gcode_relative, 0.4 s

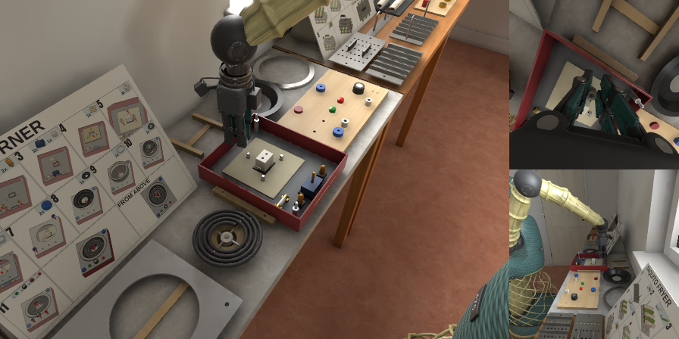R 738 -117 80, 0 0 -100, 25 -97 0, 16. Camera 355 396 664, 37 -57 -74, -83 -56 1

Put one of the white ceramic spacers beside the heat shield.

G91 G1 X0.2 Y0.5 Z-1.3 A-0.2 B0.2 C-0.5 S10.5
